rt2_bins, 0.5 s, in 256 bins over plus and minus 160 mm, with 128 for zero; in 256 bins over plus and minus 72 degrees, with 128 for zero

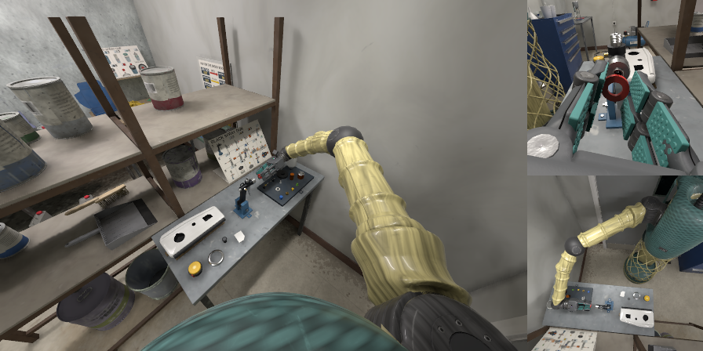R 811 -252 163, -47 87 -12, 84 40 -36, 26. Base. Head -19 42. Camera 130 -28 800, 70 -24 -67, -32 -95 0

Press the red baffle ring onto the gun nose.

0 121 144 126 135 131 128 255 128 128 128 128 128
